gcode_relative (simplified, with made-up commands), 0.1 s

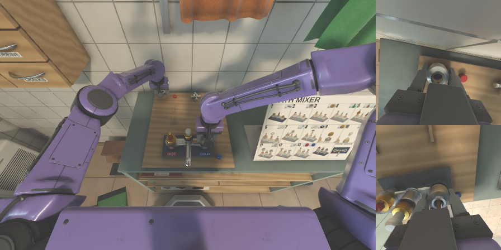R 395 -76 99, 0 0 -100, 2 -100 0, 51. L 723 149 39, 27 0 -96, 1 -100 0, 51. Base. Head 0 57. Camera 120 0 629, 54 0 -84, 0 -100 0

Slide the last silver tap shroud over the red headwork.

T1 G91 G1 X0.0 Y0.0 Z0.0 A0.0 B0.0 C0.0 S38.3
T2 G91 G1 X0.0 Y0.0 Z0.0 A0.0 B0.0 C0.0 S37.7
